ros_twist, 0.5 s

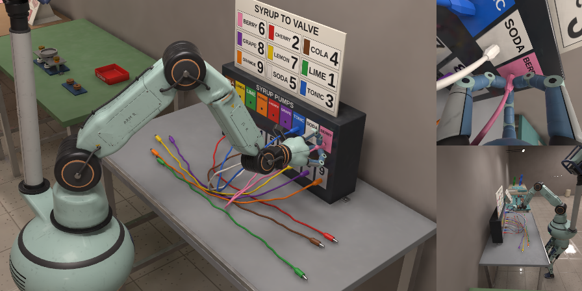R 650 -231 202, 98 0 -20, 10 -86 50, 13, tips 0 -15 132, 13 7 132, -12 6 132. Base. Camera -476 -1204 1101, 52 68 -52, 79 -61 0

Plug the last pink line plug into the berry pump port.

twist: {linear: {x: 0.014, y: 0.001, z: 0.000}, angular: {x: 0.00, y: 0.00, z: 0.00}}
gripper: {position: 0.000}
thumb: {thumb_x: 0.000, thumb_y: 0.009, thumb_z: -0.005}
index: {index_x: -0.010, index_y: -0.007, index_z: -0.009}
middle: {middle_x: 0.012, middle_y: -0.004, middle_z: -0.009}
cmd_vel: {linear: {x: 0.000, y: 0.000}, angular: {z: 0.000}}
